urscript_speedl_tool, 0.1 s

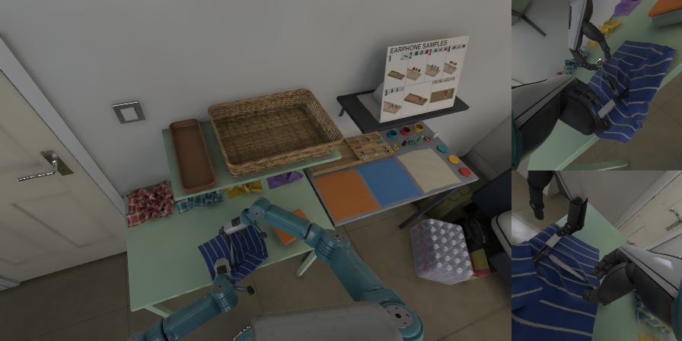R -32 1046 397, 0 100 -1, -99 0 -16, 36, tips 15 22 125, 21 71 126, 4 74 125. L -59 1051 247, -1 100 3, 28 3 -96, 35, tips 15 -22 125, 21 -72 126, 4 -72 125. Base. Camera 1095, 5 81 58, 100 -6 0

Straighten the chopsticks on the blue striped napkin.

speedl(in_tool([-0.008, 0.012, 0.007, 0.00, -0.01, -0.04]), a=5) # right
rq_move(188) # right
set_thumb([0.000, 0.018, 0.000]) # right
set_index([0.000, 0.000, 0.000]) # right
set_middle([0.000, 0.000, 0.000]) # right
speedl(in_tool([-0.010, -0.052, 0.024, 0.03, 0.01, -0.09]), a=5) # left
rq_move(161) # left
set_thumb([0.000, 0.000, 0.000]) # left
set_index([0.000, 0.000, 0.000]) # left
set_middle([0.000, 0.000, 0.000]) # left
set_base([0.000, 0.000, 0.00])
